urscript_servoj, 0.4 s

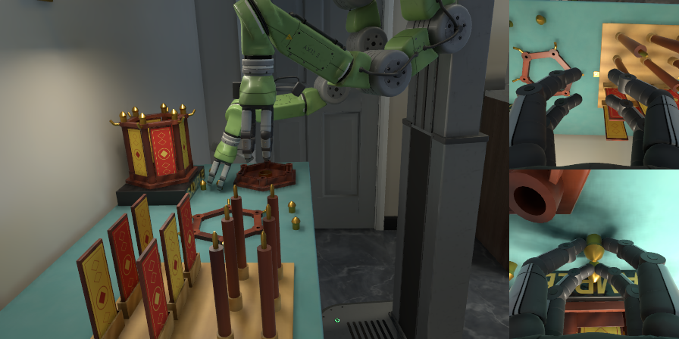R joints -7 -15 45 56 154 75 84, 551 -158 15, 39 -3 -92, 10 100 1, 17, tips 18 -17 147, 18 17 147, -18 7 147, -18 -7 147. L joints 21 -36 86 70 109 163 -11, 409 314 249, 5 -1 -100, 13 99 -1, 30, tips 18 24 146, 18 -23 147, -18 -23 147, -18 23 147. Torso joints 814. Base. Camera 422 1071 455, 0 -95 -31, -100 2 -6
servoj([-0.1284, -0.2634, 0.7846, 0.9843, 2.6826, 1.3048, 1.4604]) # right
rq_move(220) # right
set_thumb([0.018, -0.017, 0.147]) # right
set_index([0.018, 0.017, 0.147]) # right
set_middle([-0.018, 0.007, 0.147]) # right
set_ring([-0.018, -0.007, 0.147]) # right
servoj([0.3658, -0.6265, 1.5048, 1.2251, 1.9035, 2.8403, -0.1844]) # left
rq_move(194) # left
set_thumb([0.018, 0.024, 0.146]) # left
set_index([0.018, -0.023, 0.147]) # left
set_middle([-0.018, -0.023, 0.147]) # left
set_ring([-0.018, 0.023, 0.147]) # left
set_torso([0.814])
set_base([0.000, 0.000, 0.0000])

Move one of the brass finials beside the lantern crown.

servoj([-0.1293, -0.2730, 0.7978, 0.9949, 2.6768, 1.3222, 1.4540]) # right
rq_move(255) # right
set_thumb([0.018, 0.003, 0.138]) # right
set_index([0.018, -0.011, 0.134]) # right
set_middle([-0.018, -0.017, 0.132]) # right
set_ring([-0.018, 0.017, 0.132]) # right
rq_move(193) # left
set_middle([-0.018, -0.024, 0.147]) # left
set_ring([-0.018, 0.024, 0.147]) # left
